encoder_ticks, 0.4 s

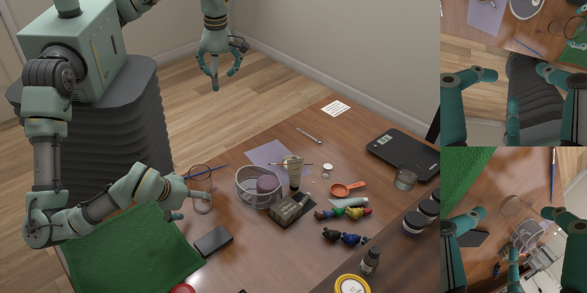R joints 2 45 11 122 115 -114 3, 391 -305 86, 28 52 -80, 42 69 59, 92, tips 0 -54 146, 47 27 146, -47 27 147. L joints 113 3 -90 85 -105 114 -46, 448 -64 334, 0 0 -100, 0 -100 0, 60, tips 0 46 146, 29 -17 136, -29 -17 136. Torso joints 319. Camera 599 -945 862, -13 74 -66, 99 14 -4
2070,2559,2175,3439,3355,755,2088,92,0,-54,146,47,27,146,-47,27,147,3334,2086,1019,3013,856,3342,1530,60,0,46,146,29,-17,136,-29,-17,136,319

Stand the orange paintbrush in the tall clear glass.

2060,2598,2200,3448,3398,760,2098,93,0,-54,146,46,27,147,-47,27,147,3334,2087,1019,3012,856,3342,1529,31,0,28,132,19,-11,132,-19,-11,132,318
